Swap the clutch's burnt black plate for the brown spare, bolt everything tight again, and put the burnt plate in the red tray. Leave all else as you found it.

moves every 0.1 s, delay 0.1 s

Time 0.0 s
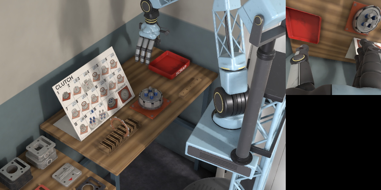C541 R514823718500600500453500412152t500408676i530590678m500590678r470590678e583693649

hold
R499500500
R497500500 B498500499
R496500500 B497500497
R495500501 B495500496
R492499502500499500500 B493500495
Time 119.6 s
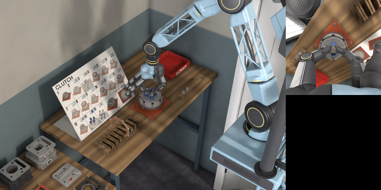C541 R515847665500600500400500502015t500480675i530623658m500518678r470624658e593699631

R500499501500549500500
R501500500500549500500e493498489
R501500500500549500500i500501499
R500500500500549500500
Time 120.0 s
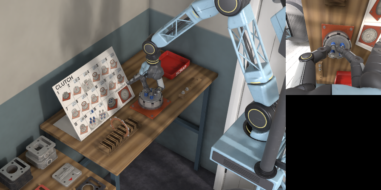C541 R515847665500600500425500566015t500480675i530623658m500518678r470624657e589698625

R500500500500549500500i500502498
R500500499500549500500
R500500500500549500500
R500500500500549500500
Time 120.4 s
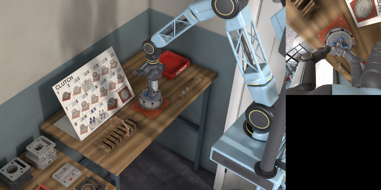C541 R515847665500600500485500599015t500480675i530623659m500518678r470624657e586697620

R500500500500549500500
R500500499500549500500i500503497
R500500499500549500500
R500500500500549500500
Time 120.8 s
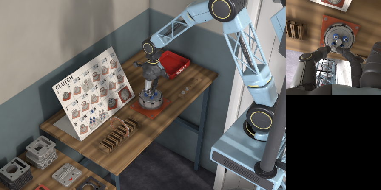C541 R515847665500600500552500585015t500480675i530623659m500518678r470624657e582697615

R500500501500549500500
R500500500500549500500
R500501500500549500500e492502489
R500502500500549499500
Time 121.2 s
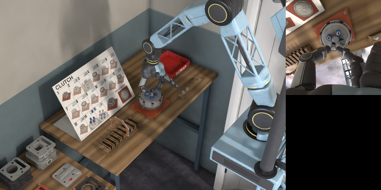C541 R515847665499600500595501532015t500480675i530622659m500518678r470624657e578698609

R500503500500538499500
R500504500500520500500
R500504500
hold
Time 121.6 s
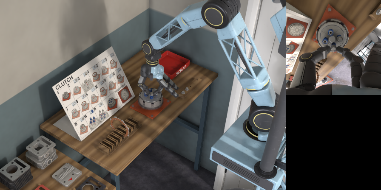C541 R515848665500600500599500488015t500480675i530622659m500518678r470624657e575699606

R500501500
hold
hold
Rt500501501i500502498m500498500
Rt500504501m500495500
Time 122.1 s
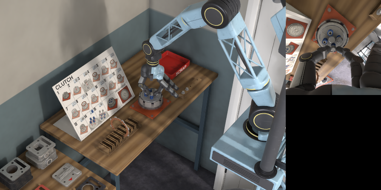C541 R515849665500600500599500488015t500480675i530622659m500518678r470624657e575699606

Rt500504500m500494500
Rt500506500m500499500
Rt500502499m500497499
R500500500500497500500t500505498i500502498m500491496r500499501
R501500500500480500500i500499501m500490496r500496503
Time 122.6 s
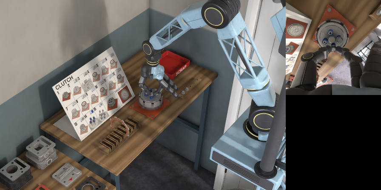C541 R515849665500600500599500488010t500483676i530621660m500517679r470624657e575699606

R500500500500461500500t500505498i500498502m500490496r500495504
R500500500500451500500t500506498i500497502m500490497r500494505
R500500500500450500500t500507497i500496503m500490496r500492506
R500499500500450500500t500508497i500496503m500489496r500492506
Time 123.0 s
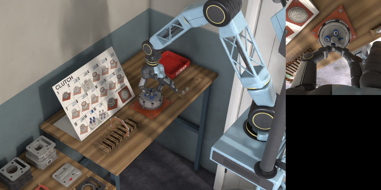C541 R515849665500600500595500533008t500483676i530619662m500515678r470620661e577699609

R500500500500451500500i500492506m500488495r500492506
R500500500500451500500t500509497i500492506m500486495r500492505
R500500500500451501500t500510496i500492505r500492505
R500500500499451501500i500495503m500485494r500493504
